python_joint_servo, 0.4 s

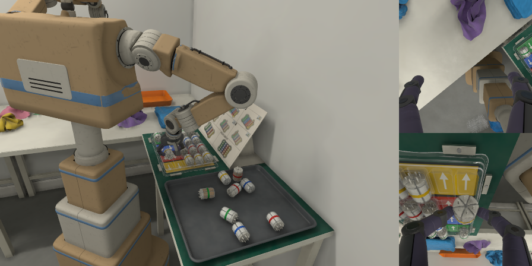R joints 31 76 -118 140 28 -42 -55, 165 -267 81, 37 31 -88, -64 77 0, 32, tips 0 -25 146, 0 24 146. L joints 125 23 -111 90 -84 31 -118, 413 229 373, 0 0 -100, 0 -100 0, 126, tips 0 75 146, 0 -74 147. Torso joints 609. Base. Camera -631 -662 634, 85 28 -45, 34 -94 5
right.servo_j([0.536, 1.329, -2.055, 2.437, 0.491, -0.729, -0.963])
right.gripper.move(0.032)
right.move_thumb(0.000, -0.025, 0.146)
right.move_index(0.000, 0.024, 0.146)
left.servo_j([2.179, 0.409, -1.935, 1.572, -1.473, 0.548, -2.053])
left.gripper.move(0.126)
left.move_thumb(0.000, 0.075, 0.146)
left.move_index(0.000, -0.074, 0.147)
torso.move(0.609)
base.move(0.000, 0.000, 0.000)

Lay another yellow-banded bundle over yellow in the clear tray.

right.servo_j([0.501, 1.257, -2.050, 2.322, 0.512, -0.686, -0.937])
right.gripper.move(0.018)
right.move_thumb(0.000, -0.014, 0.143)
right.move_index(0.000, 0.007, 0.141)
